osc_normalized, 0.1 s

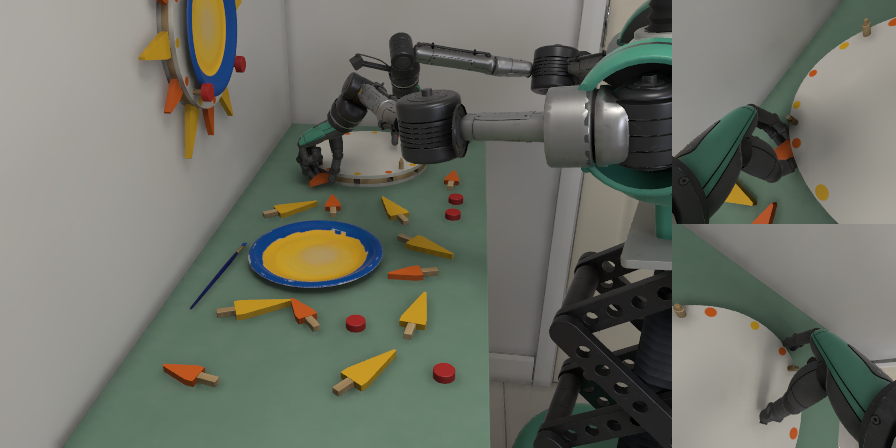R 605 -277 40, -4 17 -98, 18 -97 -18, 96, tips 16 -12 123, 26 101 126, 7 106 126, -10 40 66, -21 39 60. L 683 -45 22, 0 1 -100, -100 5 0, 26, tips 14 -26 125, 23 -67 125, 5 -66 125, -10 -43 56, -22 -42 51. Base. Camera 18 1131 603, 42 -78 -46, -88 -47 -3

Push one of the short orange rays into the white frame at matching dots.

[0.012, 0.004, 0.091, -0.002, 0.002, 0.021, -1.00, 0.000, 0.000, 0.000, 0.000, 0.000, 0.000, 0.000, 0.000, 0.000, 0.000, 0.000, 0.000, 0.000, 0.000, 0.000, 0.004, 0.007, 0.019, 0.000, 0.000, 0.000, 0.41, -0.001, 0.013, 0.001, 0.001, -0.007, 0.000, 0.001, -0.010, 0.001, 0.000, 0.000, 0.000, 0.000, 0.000, 0.000, 0.000, 0.000, 0.000]
